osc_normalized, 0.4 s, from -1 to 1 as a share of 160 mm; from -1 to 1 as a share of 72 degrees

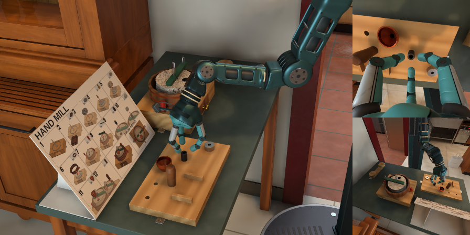R 529 85 881, 8 2 -100, -71 -70 -7, 34, tips 0 -25 152, 22 13 153, -22 13 152. Base. Camera 504 1232 1785, 3 -82 -57, -100 0 -6

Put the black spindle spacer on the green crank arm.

[0.016, 0.002, -0.170, -0.005, 0.053, 0.001, 0.54, 0.000, 0.000, 0.000, 0.000, 0.000, 0.000, 0.000, 0.000, 0.000, 0.000, 0.000, 0.000]
